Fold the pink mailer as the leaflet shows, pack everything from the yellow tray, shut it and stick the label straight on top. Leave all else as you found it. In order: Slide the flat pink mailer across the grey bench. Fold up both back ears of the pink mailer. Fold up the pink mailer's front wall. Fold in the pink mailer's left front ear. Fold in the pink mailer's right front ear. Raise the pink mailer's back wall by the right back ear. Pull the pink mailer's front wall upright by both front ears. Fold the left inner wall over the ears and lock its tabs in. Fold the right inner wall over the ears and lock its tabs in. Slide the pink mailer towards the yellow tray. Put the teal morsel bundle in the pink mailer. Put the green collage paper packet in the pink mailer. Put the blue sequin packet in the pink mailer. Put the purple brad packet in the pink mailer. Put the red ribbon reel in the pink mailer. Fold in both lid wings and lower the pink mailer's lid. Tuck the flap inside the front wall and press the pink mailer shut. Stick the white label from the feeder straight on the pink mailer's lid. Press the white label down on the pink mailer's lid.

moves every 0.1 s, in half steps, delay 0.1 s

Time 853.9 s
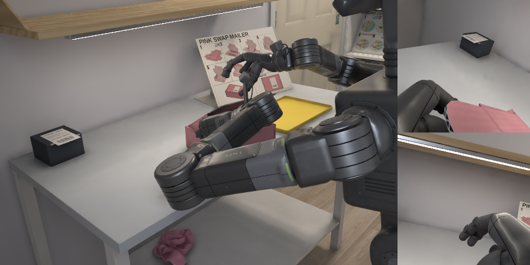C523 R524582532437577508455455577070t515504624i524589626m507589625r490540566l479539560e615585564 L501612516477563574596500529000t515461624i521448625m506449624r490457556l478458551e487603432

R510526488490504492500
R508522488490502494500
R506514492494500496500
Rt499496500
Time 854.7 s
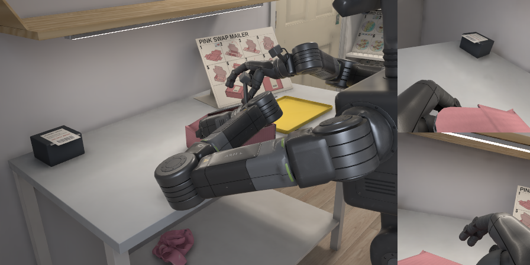C523 R525587530440580504455462581066t516508625i524589626m507589625r490540566l479539560e614587564 L501612516477563574596500529000t514461624i521448625m506449624r490457556l478458551e487603432

Rt498491499 Lt501500500i500500501m500501500
R500504498t498491499 Lt500501500i500499500m500499500
Rt498491499 Lt500501499i499499499m500498500
Rt498491499 Lt500501499i499497499m500497500
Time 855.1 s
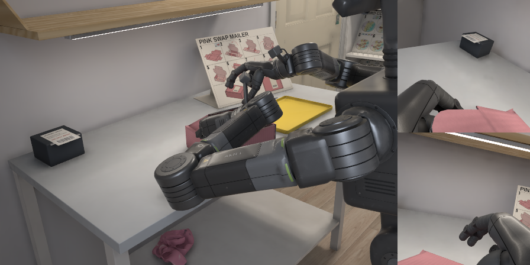C523 R525587530440580504455462581070t515505624i524589626m507589625r490540566l479539560e613587564 L501612516478563574596500529001t514464625i521447625m506449623r490457556l478458551e487603432

Lt500502500m500496501
Lt501508500i501491500m500487501r500502503l500502502
Rt499496500 Li502490501m500483502r500501503l500501503
Rt499498500 Li503492501m500482502r500502506l501502506
